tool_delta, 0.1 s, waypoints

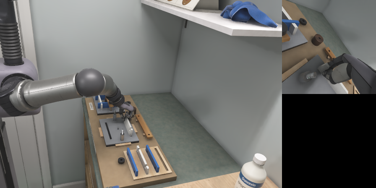R -21 621 937, -4 100 -3, 93 5 36, 2, tips 13 33 103, 18 49 105, 5 48 104, -9 36 47. Base. Camera 679, 4 45 89, 100 -9 0

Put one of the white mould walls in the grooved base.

R497501503501499499498t500520490i499487495m500490495r500500500 B500500500
